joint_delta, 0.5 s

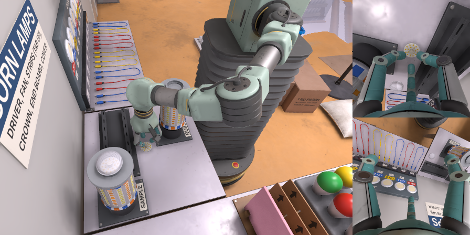R joints 128 4 -102 55 -103 133 92, 522 -22 1239, 0 0 -100, 0 100 0, 142, tips 0 -82 147, 71 41 147, -71 41 147. L joints 88 58 -109 97 -117 82 73, 480 365 807, 0 0 -100, 56 83 0, 27, tips 0 22 147, 19 -11 147, -19 -11 147. Torso joints 341. Base. Camera 450 822 1449, -11 -66 -75, -99 9 7

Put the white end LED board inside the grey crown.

L472495502484496474504501t500501500i501500500m500500500 B500500500
